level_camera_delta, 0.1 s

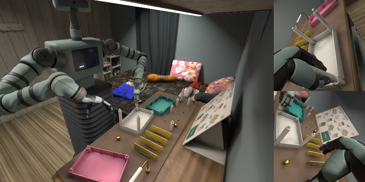R -175 353 494, 8 100 3, 96 -9 28, 81, tips 13 -10 103, 18 89 104, 3 90 105. L -14 476 812, -1 100 0, -2 0 100, 11, tips 12 -26 105, 18 -49 106, 4 -51 105. Base. Camera 1374, -1 44 90, 100 2 0

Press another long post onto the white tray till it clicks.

R500500500 L501501499500500500489t501489497i499506498m500505498 B500500500
